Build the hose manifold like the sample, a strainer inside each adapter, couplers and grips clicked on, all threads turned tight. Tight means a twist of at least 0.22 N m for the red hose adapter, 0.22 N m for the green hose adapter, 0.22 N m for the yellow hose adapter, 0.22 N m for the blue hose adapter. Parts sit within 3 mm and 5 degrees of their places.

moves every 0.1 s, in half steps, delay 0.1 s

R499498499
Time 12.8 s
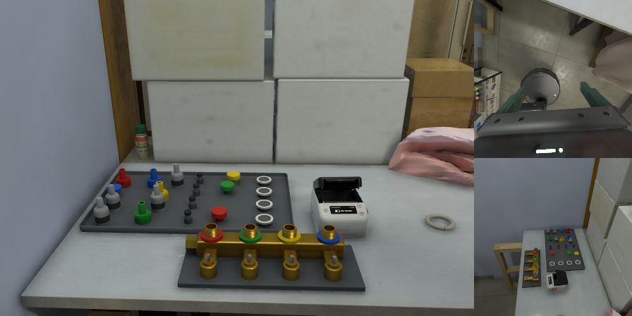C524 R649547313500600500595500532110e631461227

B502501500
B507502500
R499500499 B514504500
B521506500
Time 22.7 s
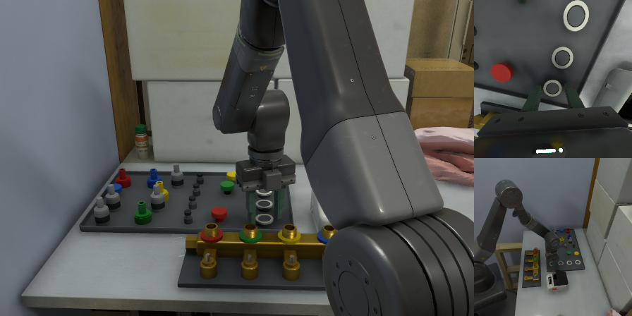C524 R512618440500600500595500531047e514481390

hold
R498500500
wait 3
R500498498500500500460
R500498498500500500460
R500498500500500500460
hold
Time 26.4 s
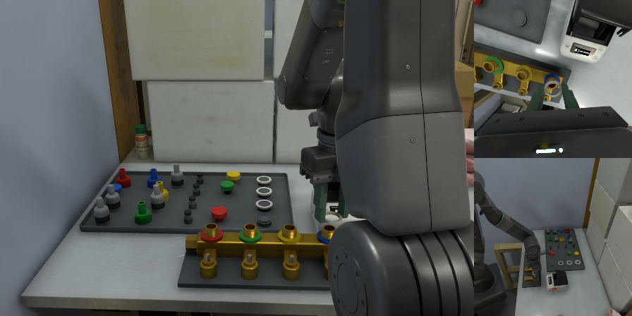C524 R540600411500600500594500533035e532463360

R496526499
R496520501
R498508498
R500508498
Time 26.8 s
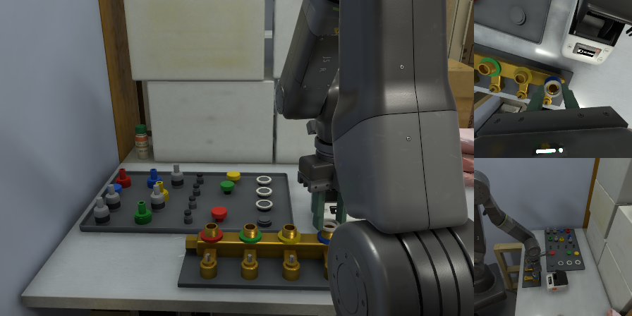C524 R539604411500600500594500533035e531465365

R500510500
R500512500
R500514498
R500522498
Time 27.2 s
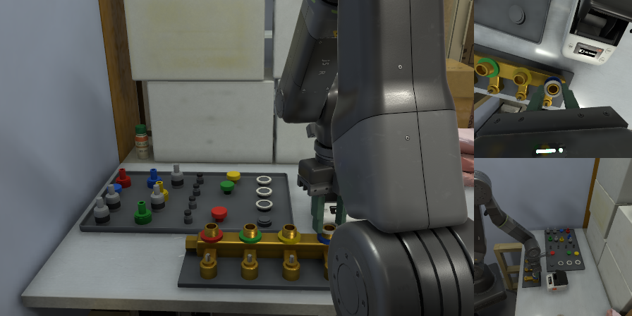C524 R539605411500600500594500533035e531466366

R500524500
R500524500
R500522500
R500524500
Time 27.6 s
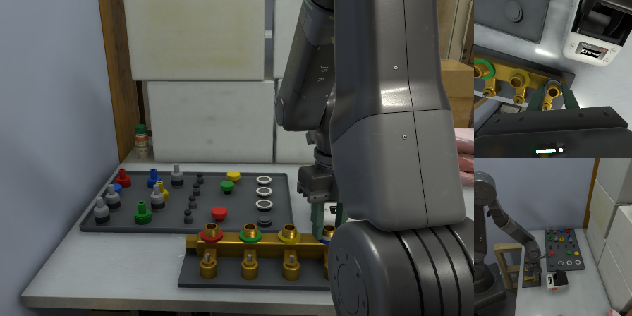C524 R539608411500600500594500533035e530467370

R500526498
R500528498
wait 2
R500526498
R500518498
R500510498
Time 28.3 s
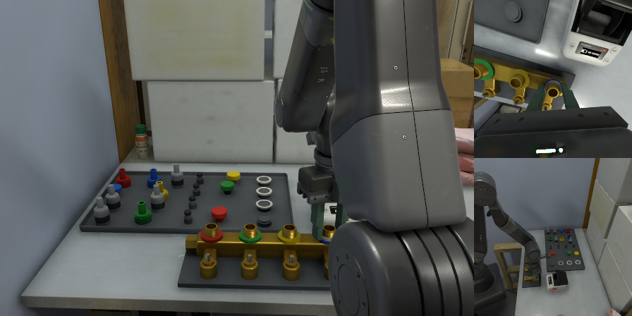C524 R539609411500600501595500533035e530467371

R500504498
R500500498
R500498500
hold
hold
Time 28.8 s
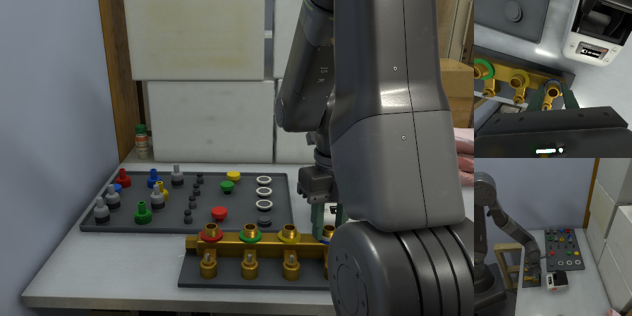C524 R539609411500600500594500533035e530467370

R500498500500500500512
hold
hold
hold
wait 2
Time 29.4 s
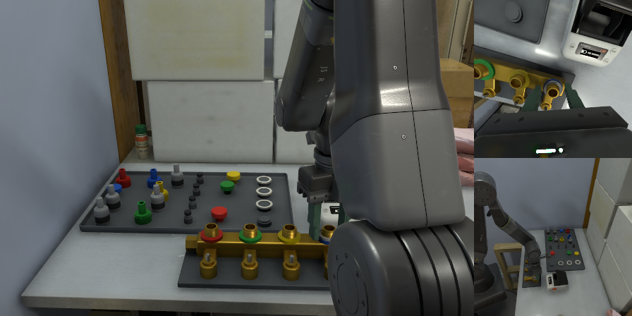C524 R539608411500600500594500533047e530467370

R500484498
R500456498
R495434507
R484426525
R470438552
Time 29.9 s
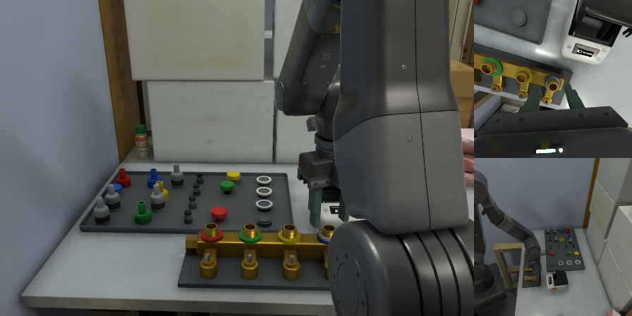C524 R539600411500600501594500533047e532464361

R456460575
R447480590
R445494595
R445504595
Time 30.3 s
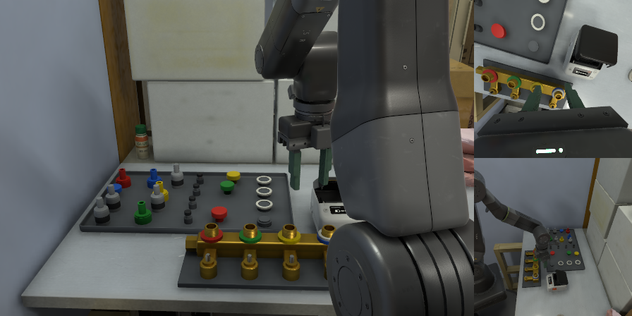C524 R530590427500600500594500533047e529464363

R445512593500502500500
R448524588
R455540581
R465550559
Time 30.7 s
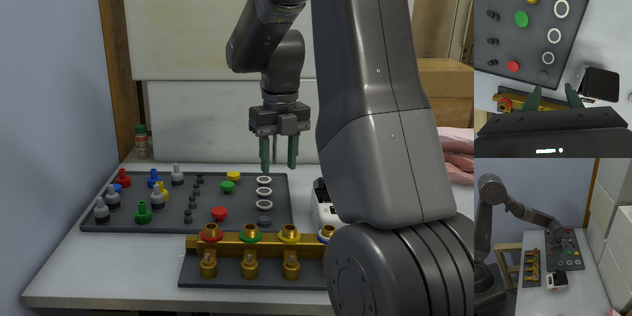C524 R518593447500600500595500532047e522472379

R483552529
R495538507
R500518500
hold
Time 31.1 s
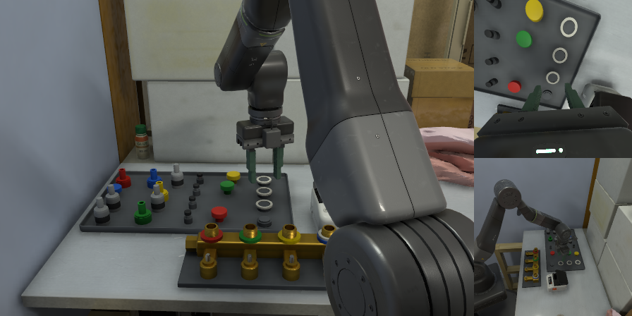C524 R513603456500600500595500532047e518480390

hold
hold
R500520498
R500542498
R500554498
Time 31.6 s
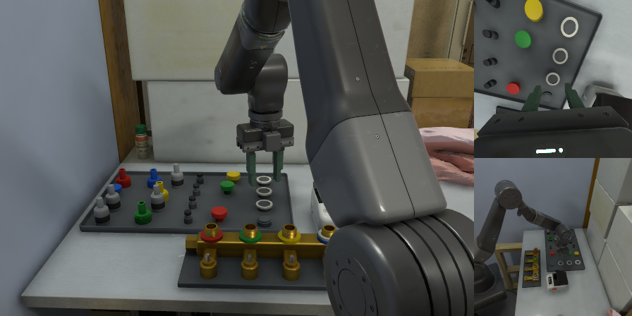C524 R513604456500600500595500532047e517481391

R502552498
R502540498
R502526498
R500512498
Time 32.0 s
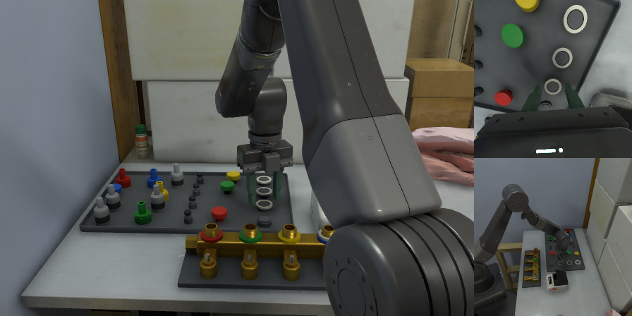C524 R513616456500600500595500532047e515486397

hold
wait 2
R500498498500500500460
R502498498500500500460
R502498500500500500460
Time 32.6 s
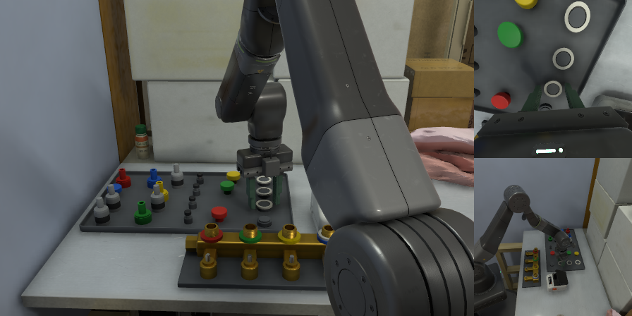C524 R513618456500600500595500532047e515487398

R500498500500500500460
R500500498500500500490
R500500498500500500490
R500492498500500500490
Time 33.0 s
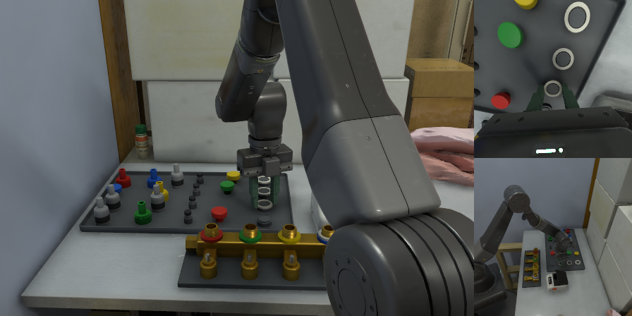C524 R513618456500600500595500532035e515487398

R500482498
R502468498
R502454498
R501436494
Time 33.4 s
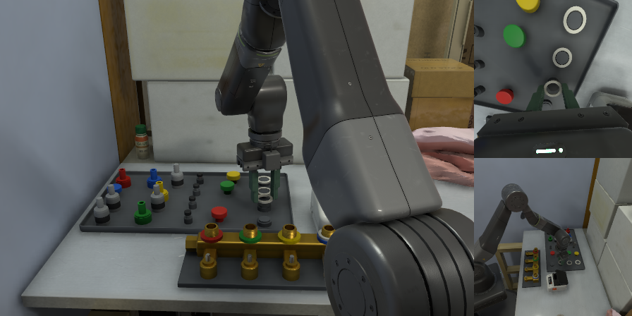C524 R513613456500600500595500532035e516485396

R503416483
R508412462
R513422435
R516444414500498500500
